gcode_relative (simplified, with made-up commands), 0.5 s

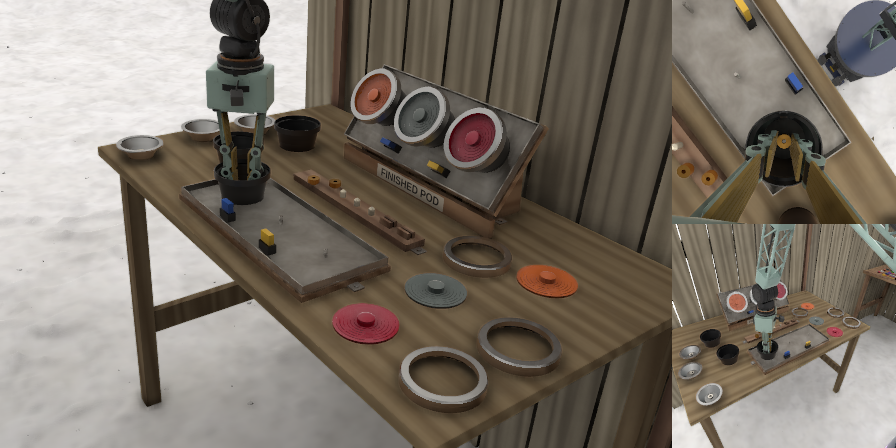R 786 72 50, 0 -1 -100, -73 69 0, 25. Base. Camera 106 -1147 679, 54 70 -46, 81 -59 5

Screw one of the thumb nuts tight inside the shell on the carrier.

G91 G1 X0.4 Y0.0 Z-0.1 A0.0 B-0.2 C-44.9 S15.5
